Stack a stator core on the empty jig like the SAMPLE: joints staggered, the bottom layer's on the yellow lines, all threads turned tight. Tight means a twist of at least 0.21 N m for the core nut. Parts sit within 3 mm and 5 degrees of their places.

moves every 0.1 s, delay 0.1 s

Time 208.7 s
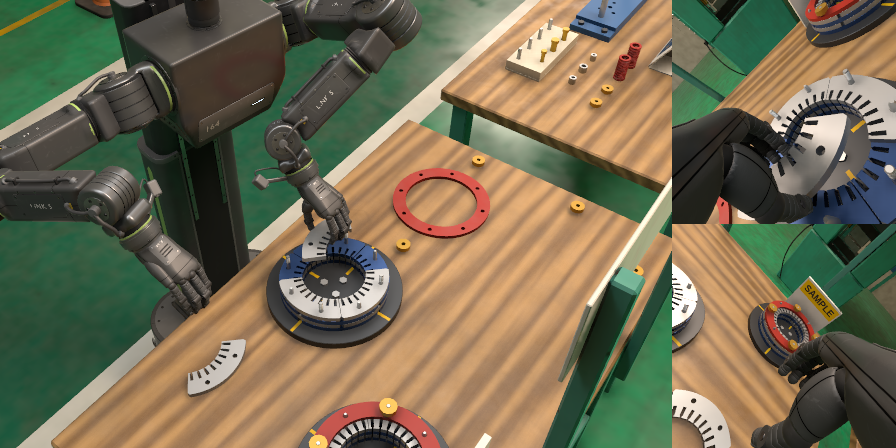C546 R440734437500600500587500451054t513506605i518572606m504572605r489573602l477575591e352709473 L490765498501600500421501561040t513487605i517434605m503434605r490432602l477439592e523680552

L476509498e494522485
hold
hold
hold
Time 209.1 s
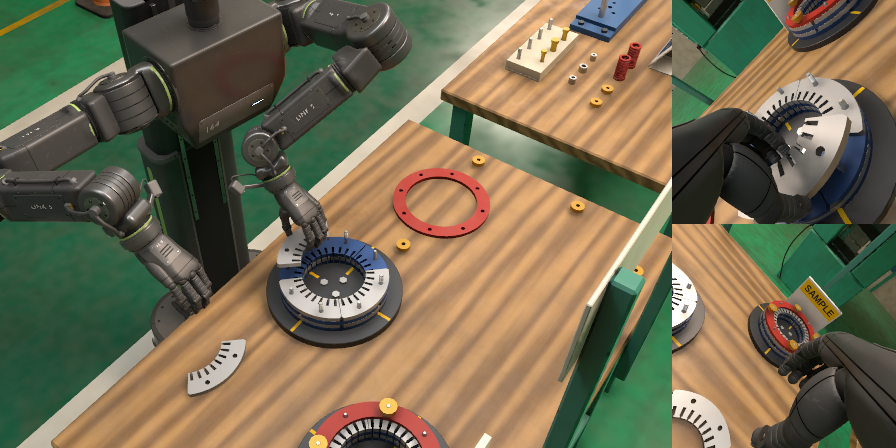C546 R440734437500600500587500451054t513506605i518572606m504572605r489573602l477575591e352709473 L482768496500600500422500563040t512487604i517434605m503434606r490432602l477439592e519686546

hold
hold
hold
L501498502
hold
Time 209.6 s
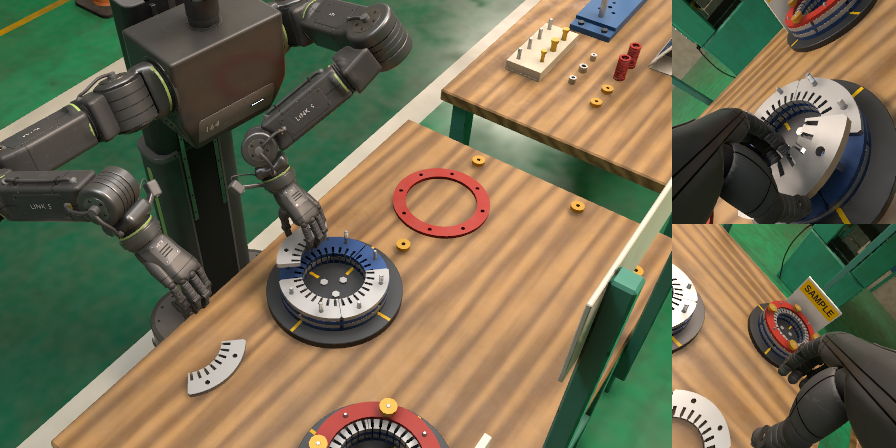C546 R440734437500600500587500451054t513506605i518572606m504572605r489573602l477575591e352709473 L481768496500600500422500563040t512487604i517434605m503434606r490432602l477439592e519687546

hold
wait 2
L501499501500500499500
L501501500e501507498
L501503500
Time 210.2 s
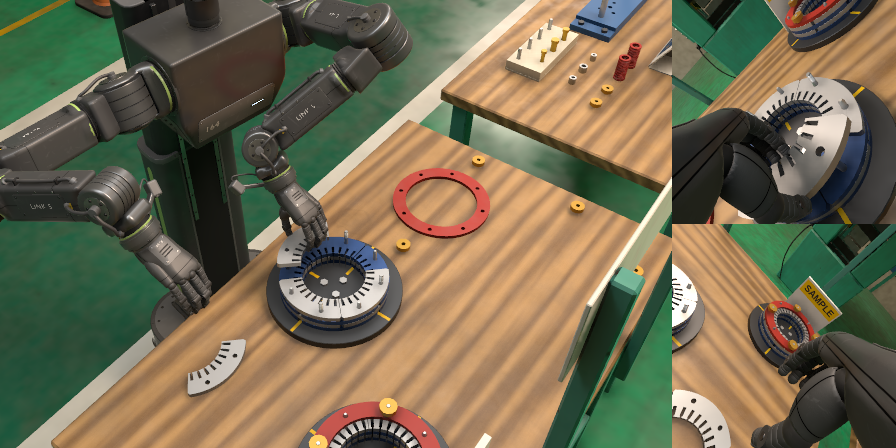C546 R440734437500600500587500451054t513506605i518572606m504572605r489573602l477575591e352709473 L482768496500600500422500563040t512487604i517434605m503434606r490432602l477439592e520687546

L500504501
L500505502
L500505502
L500506502
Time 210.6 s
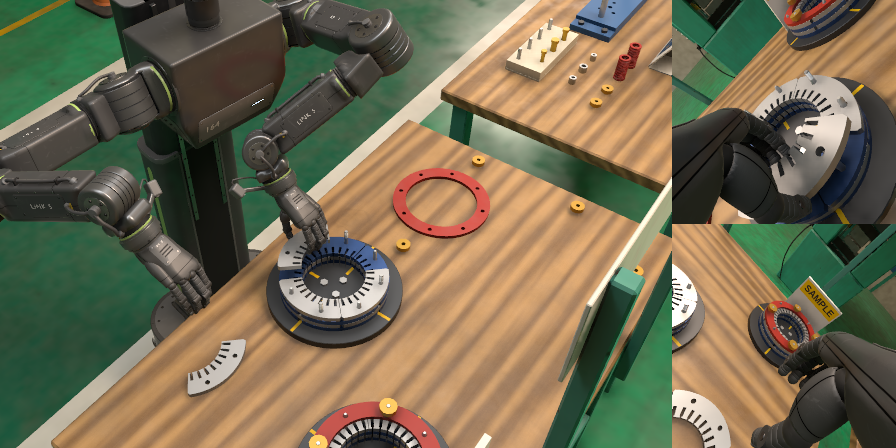C546 R440734437500600500587500451054t513506605i518572606m504572605r489573602l477575591e352709473 L482770496500600500422500563040t512487604i517434605m503434606r490432602l477439592e520689545

L500506501t502473493m501511497r499502500
L500506502
L500505502
L500505502
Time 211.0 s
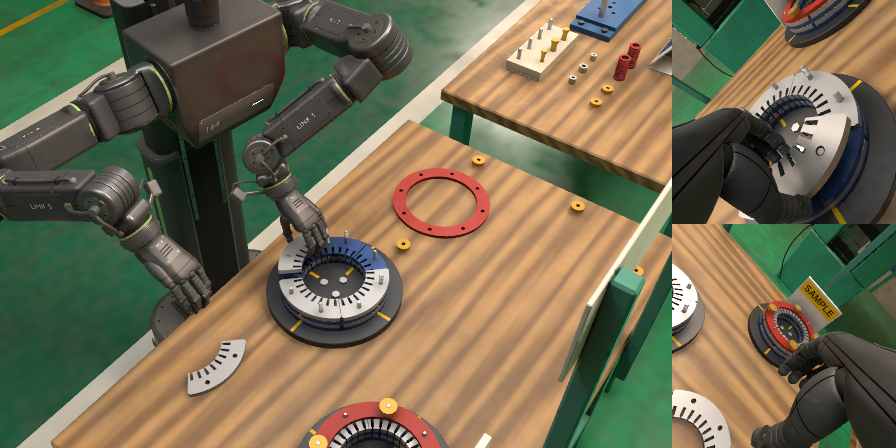C546 R440734437500600500587500451054t513506605i518572606m504572605r489573602l477575591e352709473 L482773496500600500422500563040t513487605i517434605m503434606r489432602l477439592e520691545

L499505502
L500506501
L500506501
L500506501
